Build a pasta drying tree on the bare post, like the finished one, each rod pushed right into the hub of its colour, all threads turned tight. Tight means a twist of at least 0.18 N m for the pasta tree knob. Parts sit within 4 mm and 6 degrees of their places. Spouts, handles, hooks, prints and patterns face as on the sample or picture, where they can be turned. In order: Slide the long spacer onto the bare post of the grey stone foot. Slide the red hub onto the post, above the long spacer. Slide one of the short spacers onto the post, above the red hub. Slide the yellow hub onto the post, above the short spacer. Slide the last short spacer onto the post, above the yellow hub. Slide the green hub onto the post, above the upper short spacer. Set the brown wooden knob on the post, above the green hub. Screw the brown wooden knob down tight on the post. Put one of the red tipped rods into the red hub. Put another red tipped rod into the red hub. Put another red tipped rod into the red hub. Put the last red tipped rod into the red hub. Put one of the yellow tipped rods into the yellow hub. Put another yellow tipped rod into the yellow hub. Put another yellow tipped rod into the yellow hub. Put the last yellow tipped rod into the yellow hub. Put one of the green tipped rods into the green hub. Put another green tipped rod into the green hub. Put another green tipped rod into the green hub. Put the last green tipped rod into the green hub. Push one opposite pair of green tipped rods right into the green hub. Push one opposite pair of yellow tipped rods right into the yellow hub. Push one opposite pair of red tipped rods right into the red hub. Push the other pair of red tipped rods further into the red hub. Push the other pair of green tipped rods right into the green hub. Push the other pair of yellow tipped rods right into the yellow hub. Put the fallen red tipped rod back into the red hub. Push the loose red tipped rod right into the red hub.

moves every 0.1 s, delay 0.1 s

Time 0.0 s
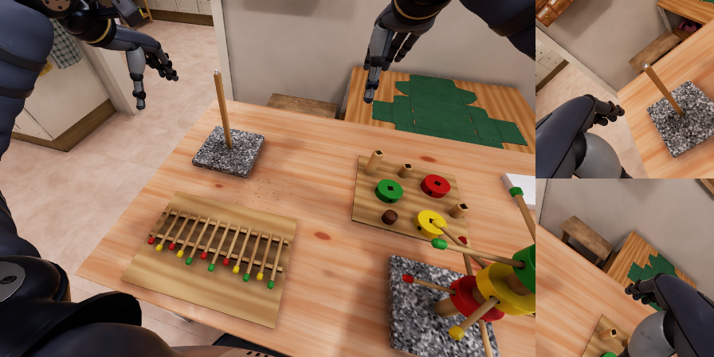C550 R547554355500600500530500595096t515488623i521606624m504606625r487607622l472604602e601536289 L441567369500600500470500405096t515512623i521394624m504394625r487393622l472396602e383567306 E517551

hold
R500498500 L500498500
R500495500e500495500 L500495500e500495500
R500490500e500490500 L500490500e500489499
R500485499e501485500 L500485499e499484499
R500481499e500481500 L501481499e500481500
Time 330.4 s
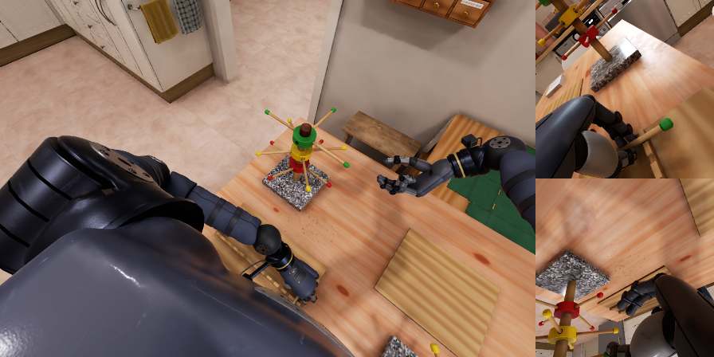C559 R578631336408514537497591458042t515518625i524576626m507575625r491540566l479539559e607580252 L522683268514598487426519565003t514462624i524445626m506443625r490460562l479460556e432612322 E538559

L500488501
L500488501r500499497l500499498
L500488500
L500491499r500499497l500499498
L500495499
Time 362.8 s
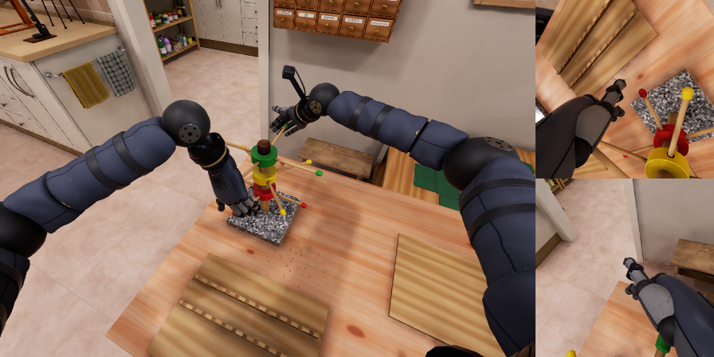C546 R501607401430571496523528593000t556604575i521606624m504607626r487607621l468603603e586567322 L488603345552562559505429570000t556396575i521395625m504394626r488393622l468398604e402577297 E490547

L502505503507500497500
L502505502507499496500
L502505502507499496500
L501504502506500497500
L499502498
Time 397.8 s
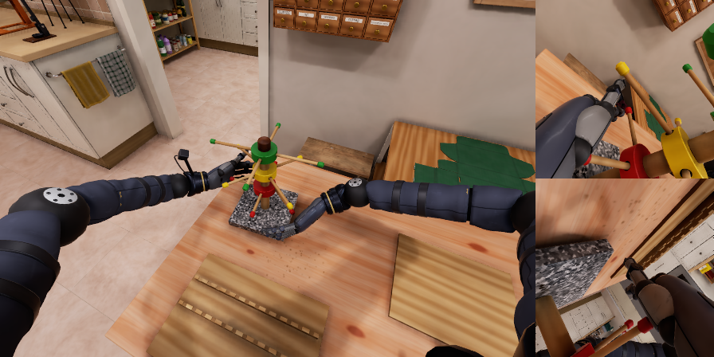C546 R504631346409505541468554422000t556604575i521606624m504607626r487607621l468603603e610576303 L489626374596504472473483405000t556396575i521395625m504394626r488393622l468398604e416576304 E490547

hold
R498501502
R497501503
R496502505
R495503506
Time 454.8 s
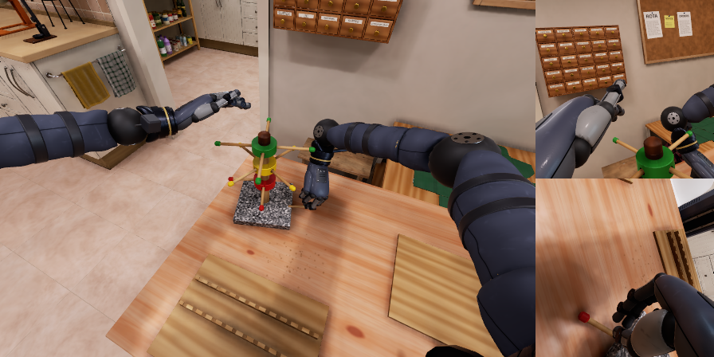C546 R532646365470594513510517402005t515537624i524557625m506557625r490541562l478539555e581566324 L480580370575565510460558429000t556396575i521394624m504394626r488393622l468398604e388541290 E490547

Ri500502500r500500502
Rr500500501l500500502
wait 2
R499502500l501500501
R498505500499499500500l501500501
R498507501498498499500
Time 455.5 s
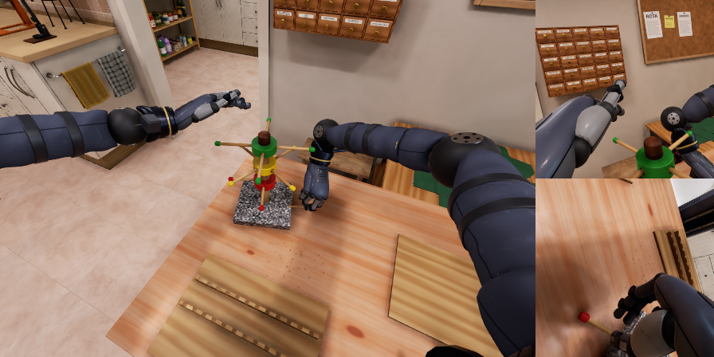C546 R531646365470594513510517402013t515532625i524561625m506561625r490540566l478540558e581566324 L480580370575565510460558429000t556396575i521394624m504394626r488393622l468398604e388541290 E490547

R497509502
R496511502499499499500
R497511501
R497509501
R497509501
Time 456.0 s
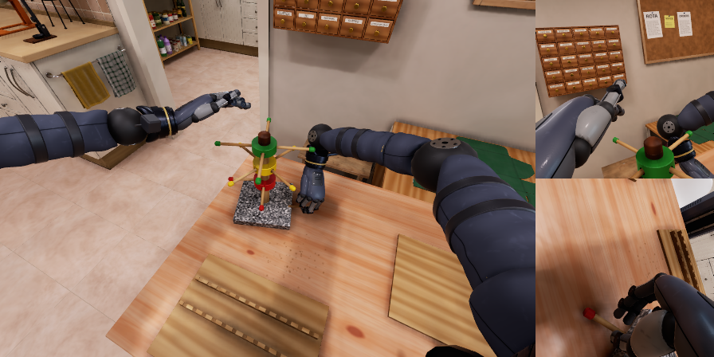C546 R530651366471595510513514402013t515532625i524561625m506561625r490540566l479539559e575570325 L480580370575565510460558429000t556396575i521394624m504394626r488393622l468398604e388541290 E490547

R497507501
R499504501
hold
hold
R500500500
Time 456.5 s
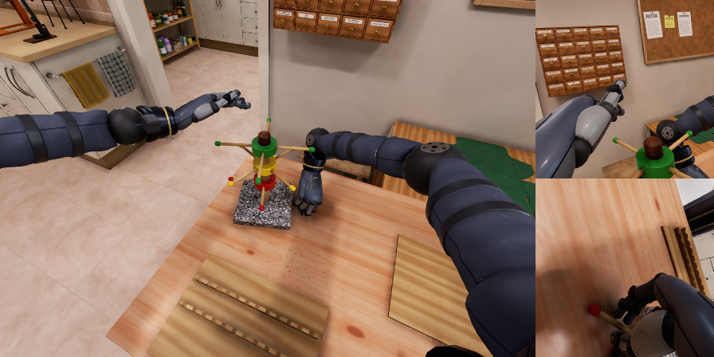C546 R529655367471595510513514402013t515532625i524561625m506561625r490540566l479539559e572572326 L480580370575565510460558429000t556396575i521394624m504394626r488393622l468398604e388541290 E490547

hold
Rt500505500i500497501m500497501
R499500500t500506500i500496501m500496501
R499500500501500501500t500506500i500495500m500495500
Rt500505500i500493500m500494500
Rt500502499i499497499m500498499
Rt501507497i499496498m500497498r500500499
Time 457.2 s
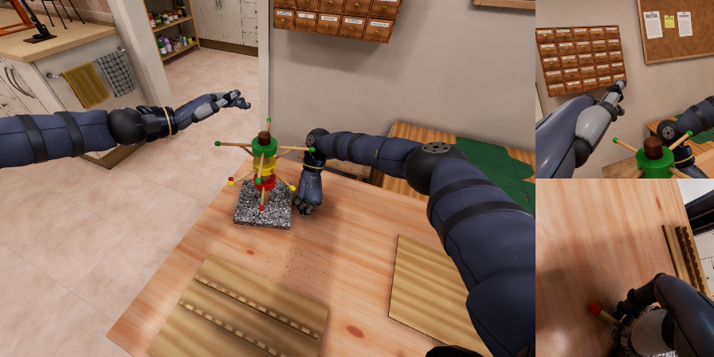C546 R529655367470595511513516402005t515537625i524557626m507557626r490540566l479539559e573572325 L480580370575565510460558429000t556396575i521394624m504394626r488393622l468398604e388541290 E490547

Rt501512495i498496497m499496497r500500497l500500498
Rt501513496i499495498m499495498
Rr500500497l501500497
Rm500495498r500500497
Rr500500497l501501498
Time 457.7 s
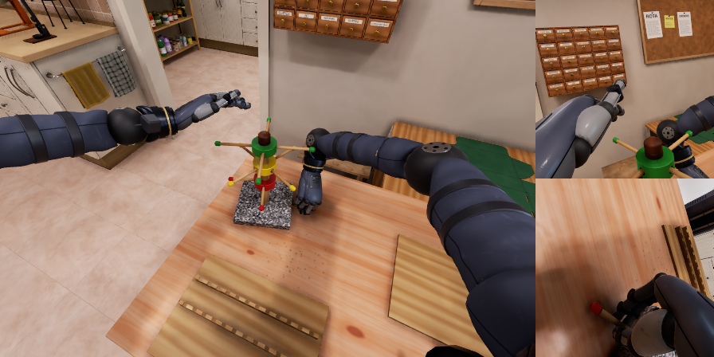C546 R529655367470595511513516402003t515538624i524556626m506557626r490540563l479540557e573572325 L480580370575565510460558429000t556396575i521394624m504394626r488393622l468398604e388541290 E490547

Rr500500497l500500498
hold
Rr500501497l500500498
L500499501497502501500
L500498502493505502500
Rr499501498l500501498 L500497504488508501500
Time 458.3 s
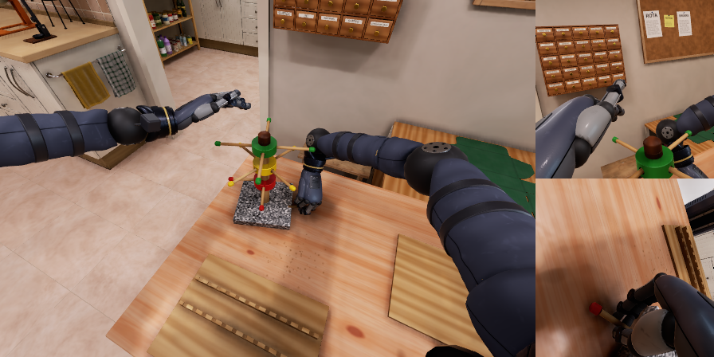C546 R529655367470595511513516402003t515538624i524556626m506557626r490541558l479540553e573572326 L480580370575565508459556428000t556396575i521394624m504394626r488393622l468398604e389539290 E490547

L500499505485511501500
L500500505484512503500
Rm499494497r500502499l500501499 L500501504484511505500
L501500501487508510500
L503500499491505514500
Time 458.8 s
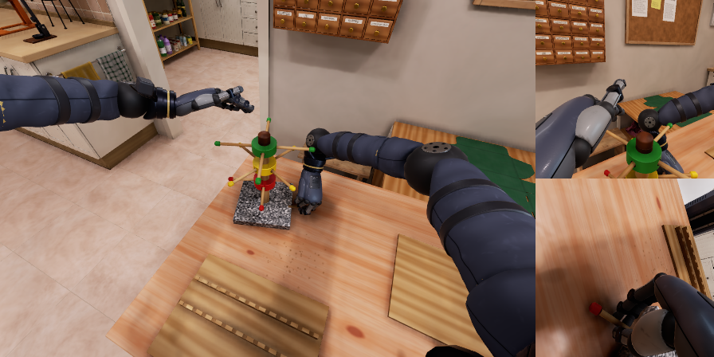C546 R529655367470595511513515402003t515538624i524556626m506557626r490542556l478541551e573572325 L480580371571567476443534426000t556396575i521394624m504394626r488393622l468398604e405529298 E490547

L503499498494503512500
L502500498496503507500
hold
L499500501499500500500
hold
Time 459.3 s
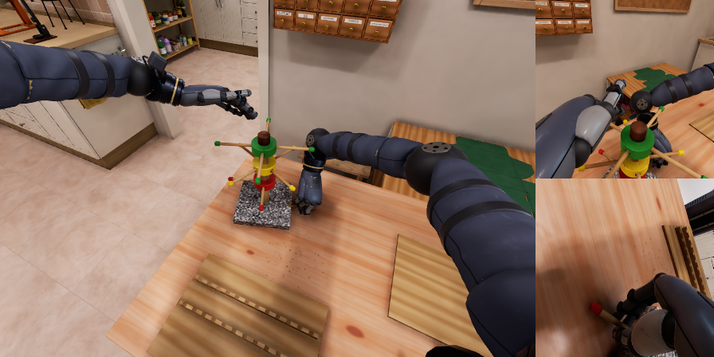C546 R528655367470595511513516402003t515538624i524556626m506556625r490543556l478542551e573572325 L480580370557574464433516427000t556396575i521394624m504394626r488393622l468398604e415523301 E490547

L501500499500500500500
Rt501508497i499495498m500496498 L501500499
Rt500503499i500498499m500499499
Rt500499500i500501500m500501500
Rt500498500i500503500m500502500
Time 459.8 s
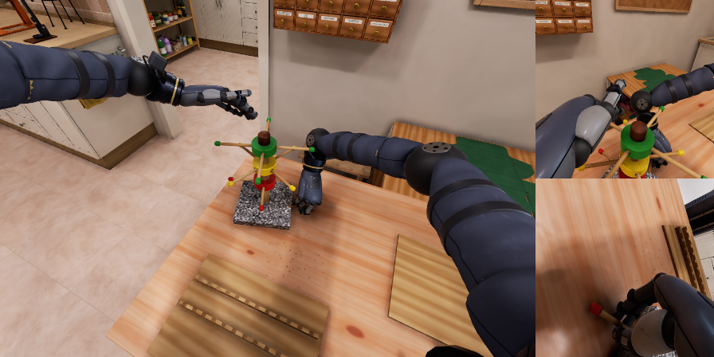C546 R529655367470595511513516402003t515538624i524556625m506557625r490543556l478542551e573572326 L480580370557574464434515427000t556396575i521394624m504394626r488393622l468398604e415523301 E490547

Rt500497500i500504500m500503500
Rt500497500m500503500
Ri500502500m500502500r500499502l500499501
Rr500498504l500498504
Rr500496505l501498506
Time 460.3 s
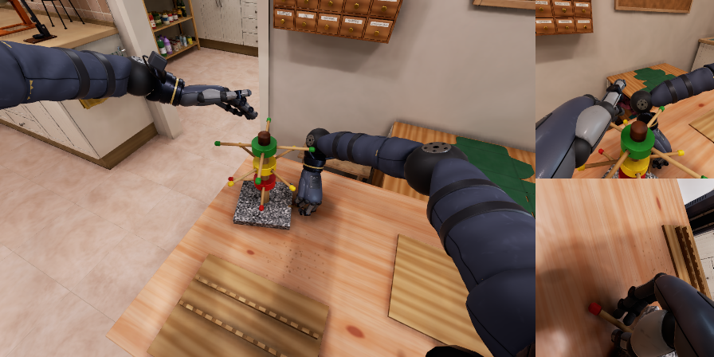C546 R529655367470595511513516402011t514534625i524560625m506561625r490543556l478542551e573572325 L480580370557574464434515427000t556396575i521394624m504394626r488393622l468398604e415523301 E490547

Rr500498506l500500504
Rr500500504l500500502
Rr500501503l500500502
Rr500500502
Rt500505500i499496500m500496500r500500503l501499503
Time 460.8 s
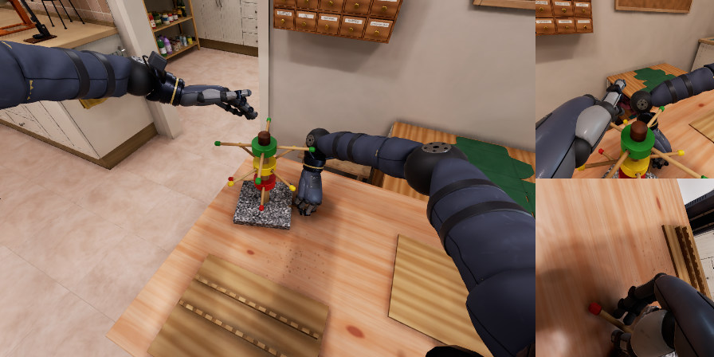C546 R529655367470595511513516402012t515534625i524561625m506561625r490541564l478540557e573572325 L480580370557574464434515427000t556396575i521394624m504394626r488393622l468398604e415523301 E490547

Ri499495500m500495500
Rt500506500i500495500m500495500r500500501
Rt500501500i500494500
Rt501505498i500498499m500498499
Rt501510497i499497498m500497498r500500497l500500498
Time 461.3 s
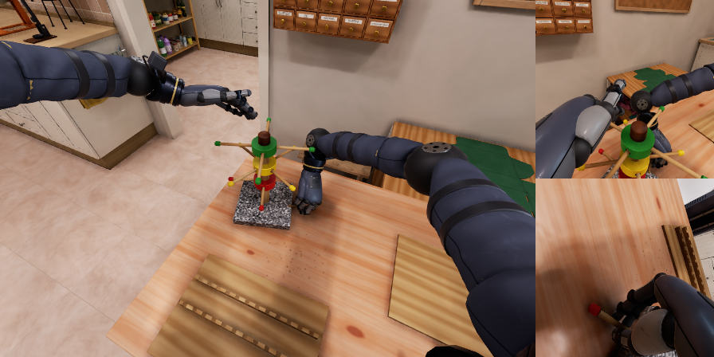C546 R529655367470595511513516402005t514536625i524556626m506557626r490540566l479539559e573572325 L480580370557574464434515427000t556396575i521394624m504394626r488393622l468398604e415523301 E490547

Rt502514495i499497498m500496497l501500497
Rt502512496r500500497
Ri499494498m500494497r500500497l501501497
Rt501510497r500500497
Rr500500497l500500498
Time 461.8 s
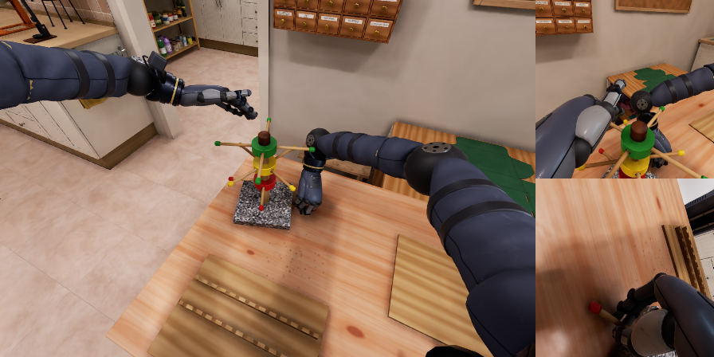C546 R529655367470595511513516402003t515539624i524557626m506557625r490540562l479539556e573572325 L480580370557574464434515427000t556396575i521394624m504394626r488393622l468398604e415523301 E490547

Rm499494498r500500497l500500498
hold
Rr500501497l500501498
hold
hold
Rt501506498i499497499m500497499
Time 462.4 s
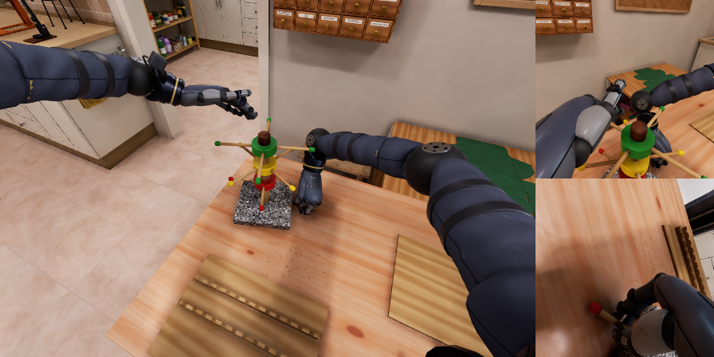C546 R529655367470595511513516402003t515538624i524556625m506557625r490541558l479540552e573572325 L480580370557574464434515427000t556396575i521394624m504394626r488393622l468398604e415523301 E490547

R501499499t500501500i500499500m500499500r500499501l500500501
Rt500498500i500502500m500502500
Rt500497500i500503500m500503500
Rt500497500i500504500m500504500
Rt500498500m500502500
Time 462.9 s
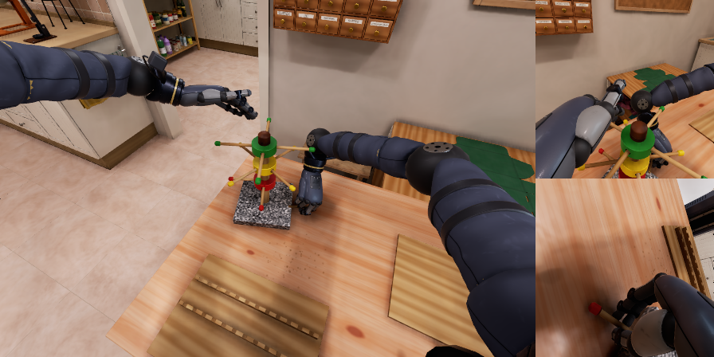C546 R529655366470595511513516402006t515536625i524558626m506558626r490540558l478541553e573572325 L480580370557574464434515427000t556396575i521394624m504394626r488393622l468398604e415523301 E490547

Rt500498500i500501500r500500502l500500502
Rr500501505
Rl501498503
Rr500500504l501498503
Rl501499503
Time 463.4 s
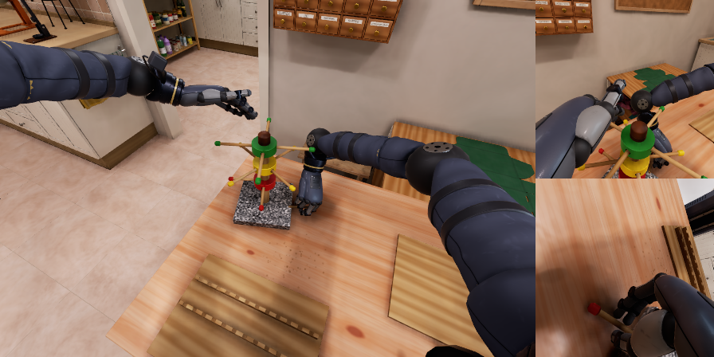C546 R529655367470595511513516402012t515533625i524561626m506561626r491540561l478540555e573572325 L480580370557574464434515427000t556396575i521394624m504394626r488393622l468398604e415523301 E490547

Rr499500502l500500502
Rr499500502l500500502
hold
Rr500500501
Rt500506500i499494500m500494500
hold
Rt500506500i500494500m500494500
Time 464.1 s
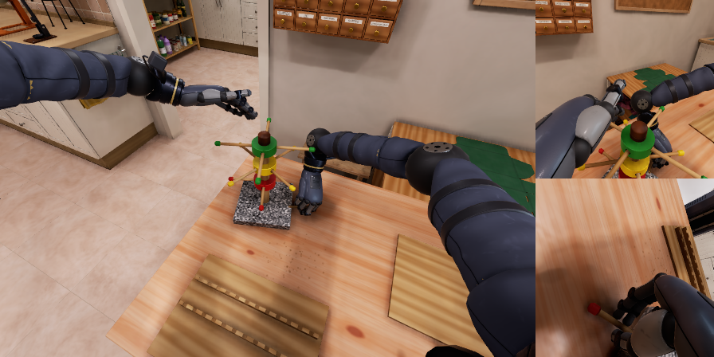C546 R529655367470595511513516402007t515536625i524558626m506558626r490540566l479539559e573572325 L480580370557574464434515427000t556396575i521394624m504394626r488393622l468398604e415523301 E490547

Rt500502499i500498499m500498499
Rt501507498i499497499m500497498r500500499
Rt501512496i499495498m500495497r500500497l500501498
Rt502513495l501500497
Rt501513496i499494498m499494498r500500497l501501497
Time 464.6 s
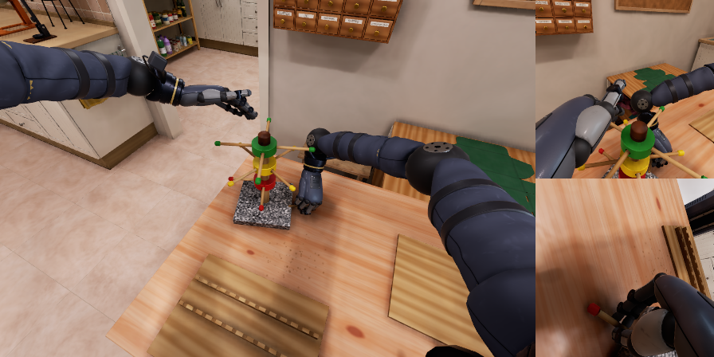C546 R529655367470595511513516402004t515537625i524556626m507556626r490540564l479539558e573572325 L480580370557574464434515427000t556396575i521394624m504394626r488393622l468398604e415523301 E490547

Rm499494497r500500497l501501498
Rl501500498
Rr500500497l500500498
hold
Rr500501497l500500498
hold
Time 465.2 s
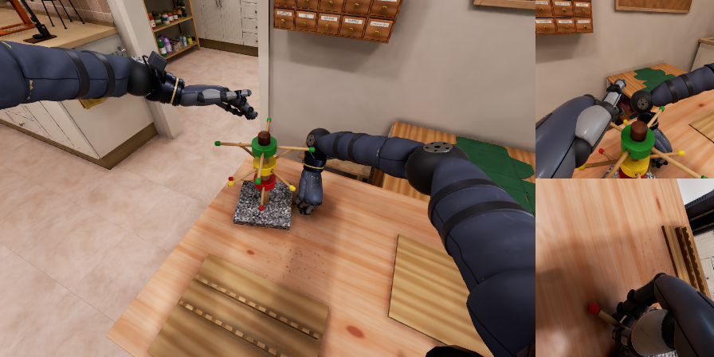C546 R529655366470595511513515402003t515537625i524556626m506556626r490540560l479540554e573572325 L480580370557574464434515427000t556396575i521394624m504394626r488393622l468398604e415523301 E490547

Rr500501498l500501498
hold
Rr500501498
hold
Rr500501499l500501499
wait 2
R500499500
R500498500
R501496500
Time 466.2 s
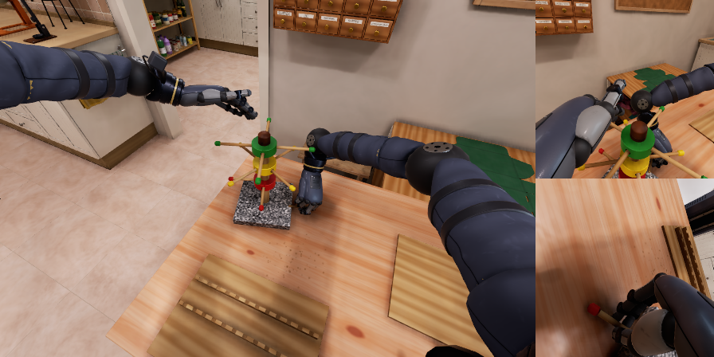C546 R529655367470595511513515402003t515537625i524556626m506556625r490542556l478542551e573572325 L480580370557574464434515427000t556396575i521394624m504394626r488393622l468398604e415523301 E490547

R502495499
R502493499
R502490499
R503489498
R504490498
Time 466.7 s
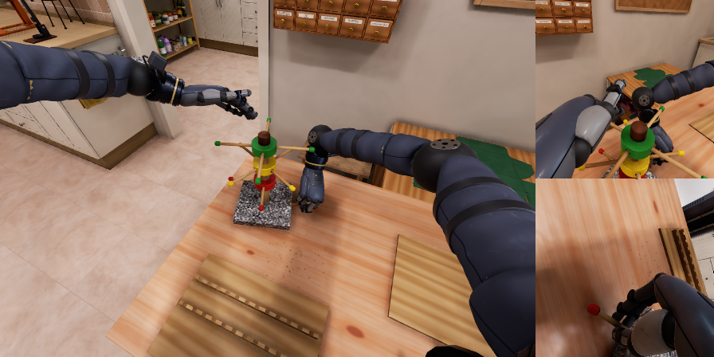C546 R530651366470595511513516402003t515537625i524556626m506556625r490542556l478542551e576570325 L480580370557574464434515427000t556396575i521394624m504394626r488393622l468398604e415523301 E490547

R503491499
R502493500
hold
R500499499
hold
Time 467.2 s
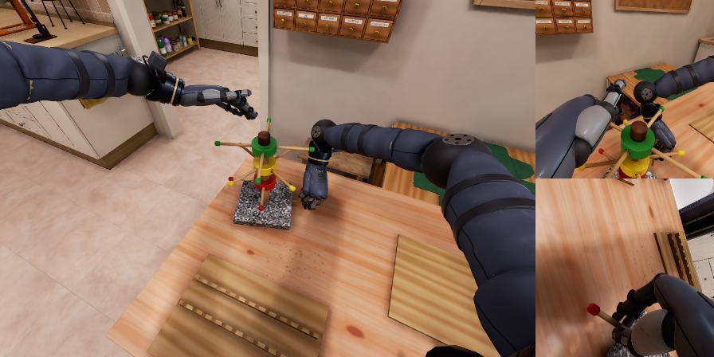C546 R531647366470595511513516402003t515537625i524556626m506556625r490542556l478542551e578567325 L480580370557574464434515427000t556396575i521394624m504394626r488393622l468398604e415523301 E490547

hold
R498496501503499503500 L501498496506500500500
R495492503506498508500 L501496492512500499500
R493494507511498515500 L500492486519499497500
R492498511515498520500 L500490480524499496500
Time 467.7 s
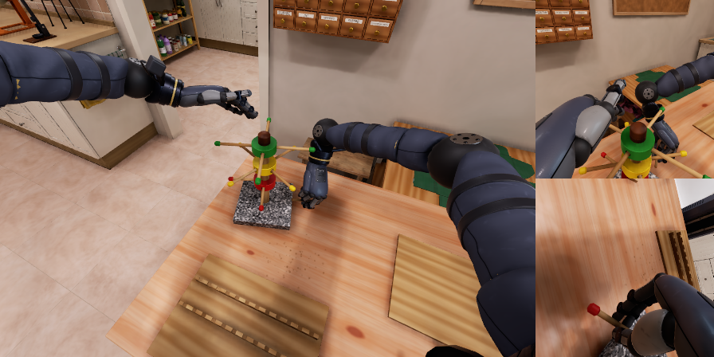C546 R530646366465592515513520403003t515537625i524556626m506556625r490542556l478542551e581566324 L481580369557576470434522428000t556396575i521394624m504394626r488393622l468398604e411521298 E490547

R492502512517499521500 L500488477526499496500
R492503513517499521500 L499488474525499497500e457510473
R492502514518500521500 L497486468524499500500e461506469
R492501514519501521500 L496483465523498503500e465504467
R492499513520502520500 L499487472517499503500e475505475
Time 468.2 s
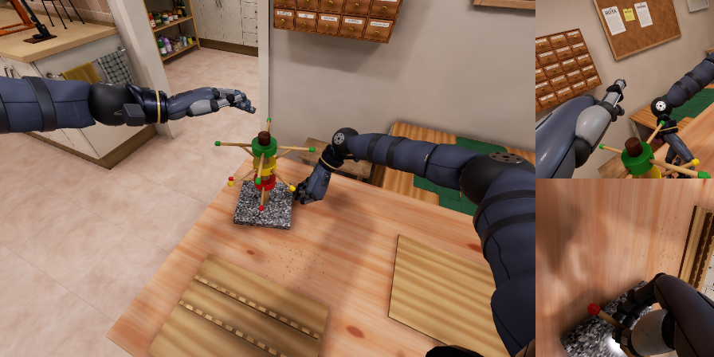C546 R524645374433564539501552415003t515537625i524556626m506556625r490542556l478542551e595572316 L480573357561578509437555445000t556396575i521394624m504394626r488393622l468398604e389523284 E490547

R492497513520503519500i498493498m500495498r499501500 L501493483510500501500e487505487
R493496514520505518500 L502498494e495504496
R495495515520508517500
R497493513520510515500
R499491511521512514500
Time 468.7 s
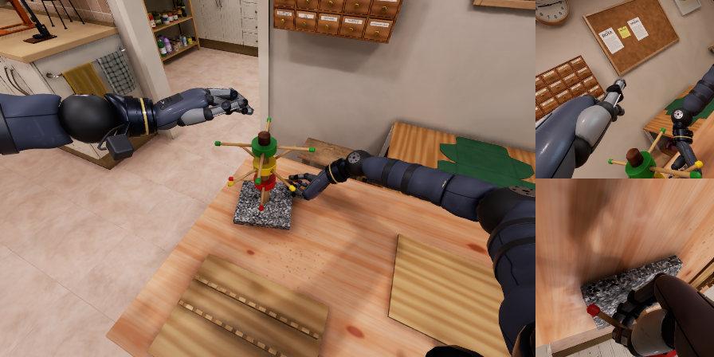C546 R519641383423519561472576441003t514537625i523556626m506556626r490543556l478542551e603583307 L480569350559577523436563455000t556396575i521394624m504394626r488393622l468398604e381525276 E490547

R500491509520515511500
R503492507519518508500
R506492504518520505500
R507493501516521501500
R507494497514522498500
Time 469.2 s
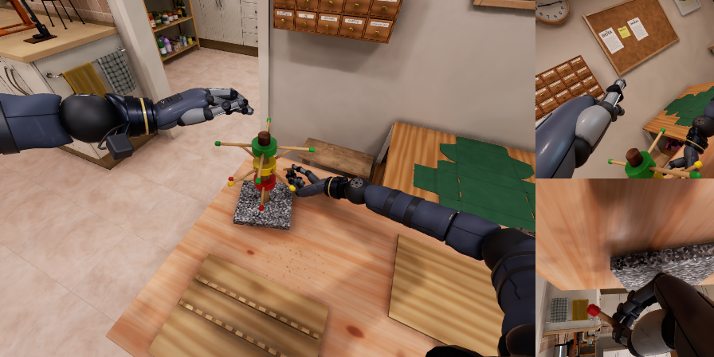C546 R521635389444480581447583484003t514537625i523555626m506556626r490543556l478542551e606596295 L480569350559577523436563455000t556396575i521394624m504394626r488393622l468398604e381525277 E490547

R507495494513523496500e500503497
R506497490511523493500e496504501
R505499486509524491500
R502499482508524488500
R498500477506523486500
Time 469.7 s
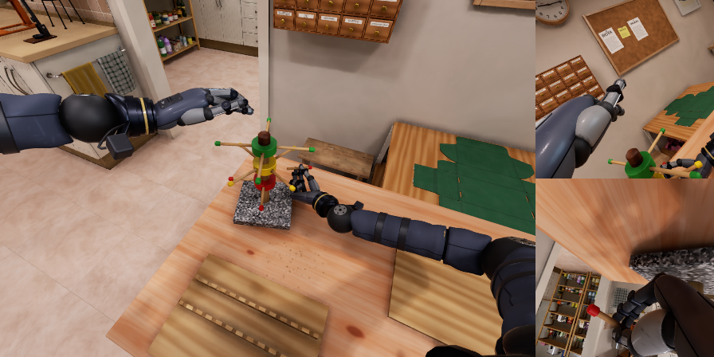C546 R526632385478464591459587525003t514537625i523555626m506556626r490543556l478542551e605598293 L480569350559577523436563455000t556396575i521394624m504394626r488393622l468398604e381525277 E490547

R493499474505522485500
R488499474504521485500
R484499477502518488500
R483498483501513491500
R488499490501507495500
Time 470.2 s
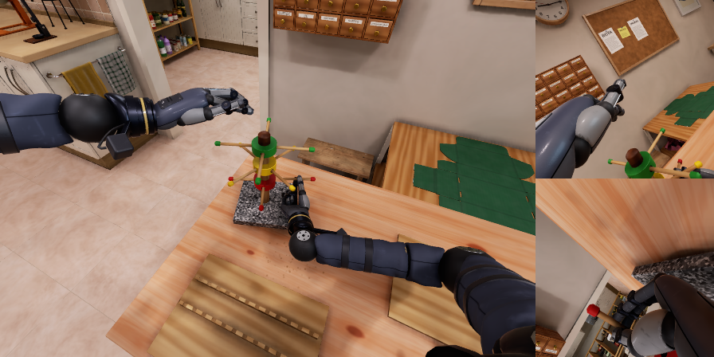C546 R523631372503459591496591541003t514537625i523555626m506556626r490543556l478542551e591610294 L480569350559577523436563455000t556396575i521394624m504394626r488393622l468398604e381525277 E490547

R493499496501503498500
R497499499500502499500
hold
hold
hold
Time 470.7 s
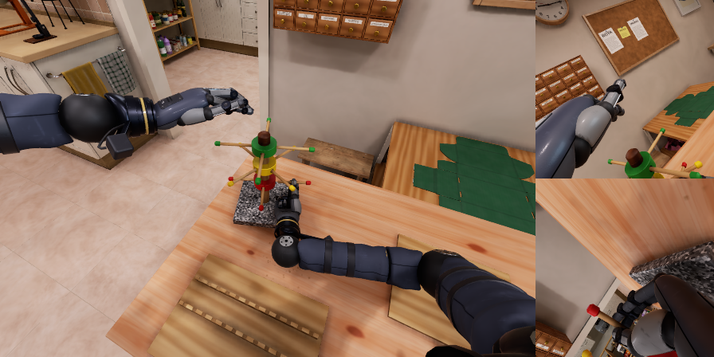C546 R519631369508458590504591542003t514537625i523555626m506556626r490543556l478542551e584613295 L480569350559577523436563455000t556396575i521394624m504394626r488393622l468398604e381525277 E490547

R499500500501500502500
R498500500501501503500
R497500500
hold
hold
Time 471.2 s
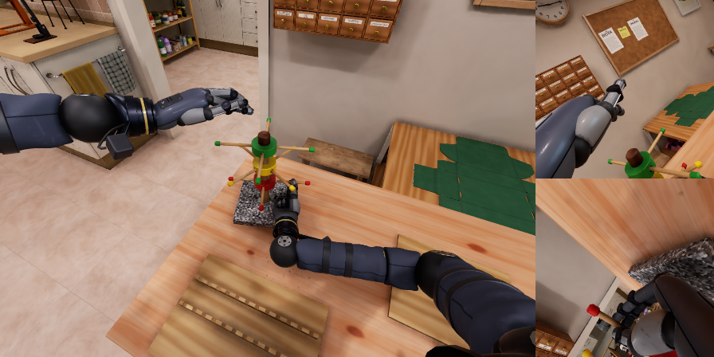C546 R519631369510458590502591542003t514537625i523555626m506556626r490543556l478542551e583614295 L480569350559577523436563455000t556396575i521394624m504394626r488393622l468398604e381525277 E490547

R500499500
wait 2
R499500500500500501500
R498500500
R497500500
R497500500
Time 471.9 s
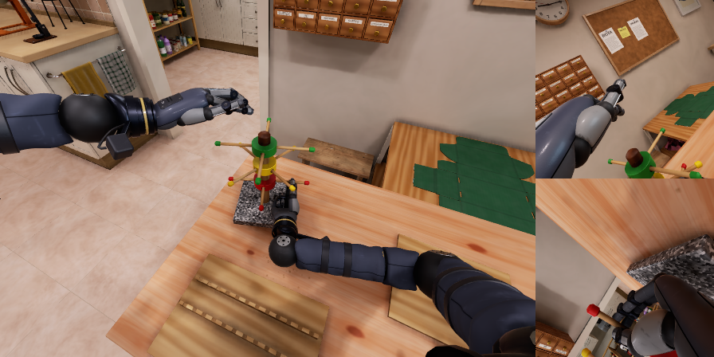C546 R518631369510458590502591542003t514537625i523555626m506556626r490543556l478542551e583614295 L480569350559577523436563455000t556396575i521394624m504394626r488393622l468398604e381525277 E490547

R497501501503500500500
R497501501507500499500
R497501500508500499500
R497501500507500500500
R498501500505500500500
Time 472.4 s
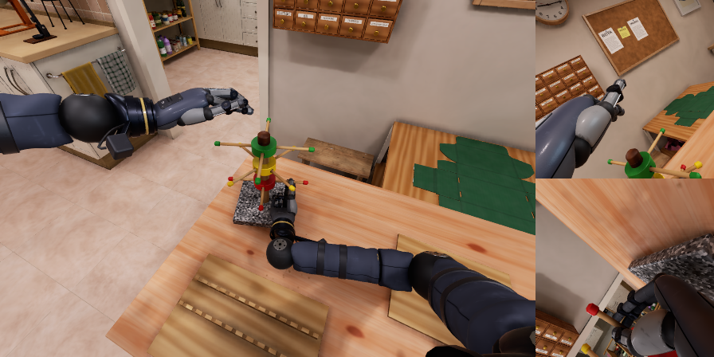C546 R517631370510450586503587549003t515538625i523556626m507556626r490543556l478542551e580615295 L480569350559577523436563455000t556396575i521394624m504394626r488393622l468398604e381525277 E490547

R498500500
hold
hold
Rt500506498i500497499m500497499
R497499500t501500500i500499500m500499500
R496499500t500498500i500502500m500502500
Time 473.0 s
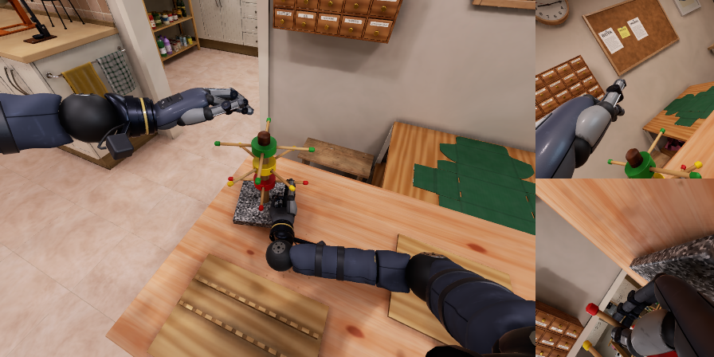C546 R517631370510447584503585553004t516537625i524556626m507556626r490543556l478542551e579615295 L480569350559577523436563455000t556396575i521394624m504394626r488393622l468398604e381525277 E490547

Rt499498500i499503500m500503500
Rt499497500i500504500m500504500
R500500500t499496500i500505500m500504500r500499502l500499501
Ri500503499r500500504l501497503
Rt500499499m500501499r500499504l501498505
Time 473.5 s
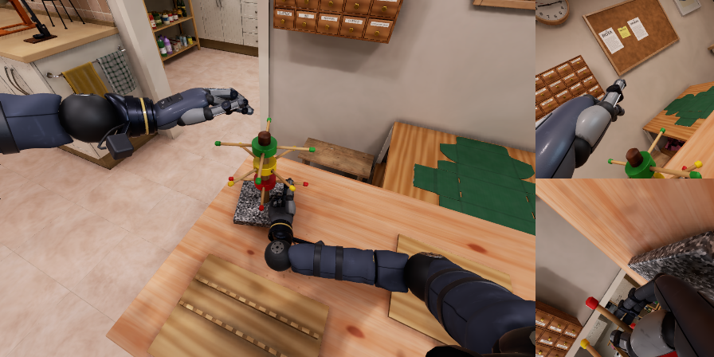C546 R516631370510447584503585553013t515532625i523561626m507561626r490542557l478541551e579616295 L480569350559577523436563455000t556396575i521394624m504394626r488393622l468398604e381525277 E490547

hold
Ri501500500r501497504l500500502
Rl500500502
Rr500499504
Rr500500502l501500502
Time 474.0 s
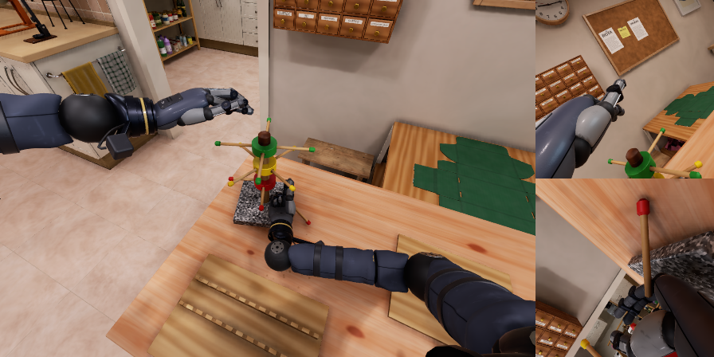C546 R516631370510447584503585553014t515532624i524562625m507561625r491540563l478539556e579616295 L480569350559577523436563455000t556396575i521394624m504394626r488393622l468398604e381525277 E490547

R498501500499501501500r500500502
R497502500499502502500r500500501l500500502
R496502499500503502500l500500502
R497502499500504502500
R497502500499503502500e491501503
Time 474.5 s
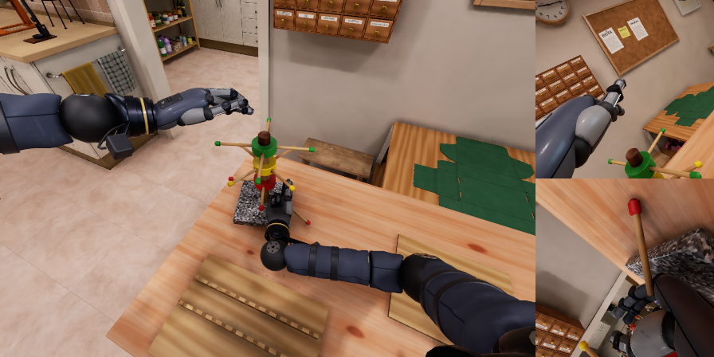C546 R515632370514448584502585553014t515532624i524562625m507561625r490540566l479539559e577617295 L480569350559577523436563455000t556396575i521394624m504394626r488393622l468398604e381525277 E490547

R497502500499503502500
R496502500499503502500
R496503500499503502500
hold
hold
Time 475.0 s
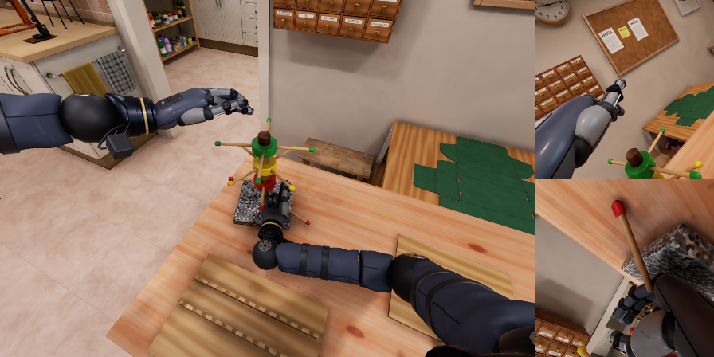C546 R513633370521450584502586551014t515532624i524562625m507561625r490540566l479539560e572618295 L480569350559577523436563455000t556396575i521394624m504394626r488393622l468398604e381525277 E490547

hold
hold
R499499500500501502500
R497499499501502503500
R497499499501502504500
R498499499501502504500
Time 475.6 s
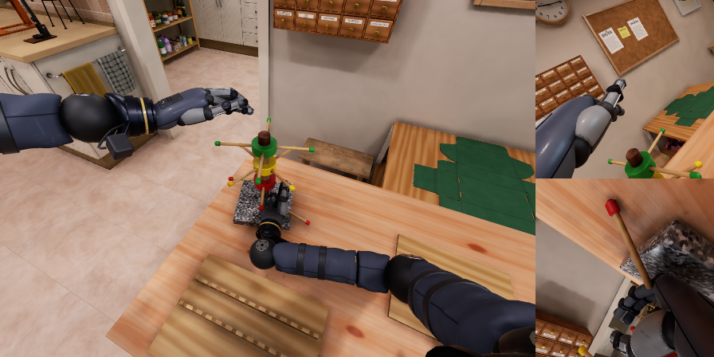C546 R513633369524450583501586552014t515532624i524562625m507561625r490540566l479539560e570618295 L480569350559577523436563455000t556396575i521394624m504394626r488393622l468398604e381525277 E490547

R497499499501502504500
R497500499501502503500
R497500499501502503500
R498499499501502503500
R499499499501501502500
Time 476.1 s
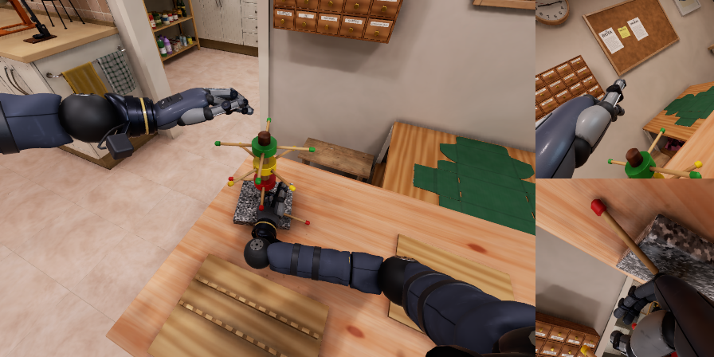C546 R511633369531450581497584553014t515532624i524562625m507561625r490540566l479539560e567619295 L480569350559577523436563455000t556396575i521394624m504394626r488393622l468398604e381525277 E490547

hold
hold
R500498497
R500496495499499499500
R504494493496496495500
R509492491492492490500
